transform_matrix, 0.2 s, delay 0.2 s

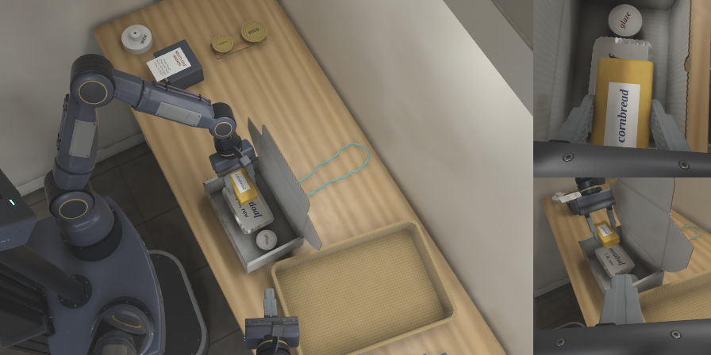R 421 -243 301, 30 84 -45, 94 -34 0, 0. L 481 87 127, 4 -46 -89, -100 -10 0, 55. Base. Camera 305 -428 1571, 16 33 -93, 92 -38 2
right matrix: 0.157 0.940 0.303 0.421 0.427 -0.341 0.837 -0.243 0.891 -0.002 -0.455 0.301; gripper: 0.000
left matrix: 0.086 -0.995 0.042 0.481 -0.884 -0.096 -0.458 0.087 0.460 0.003 -0.888 0.127; gripper: 0.055
base: 0.000 0.000 0.000

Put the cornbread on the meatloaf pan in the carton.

right matrix: 0.157 0.940 0.303 0.421 0.427 -0.341 0.837 -0.244 0.890 -0.002 -0.455 0.301
left matrix: 0.086 -0.995 0.043 0.487 -0.882 -0.096 -0.461 0.051 0.463 0.001 -0.887 0.128; gripper: 0.053
base: 0.000 0.000 -0.001
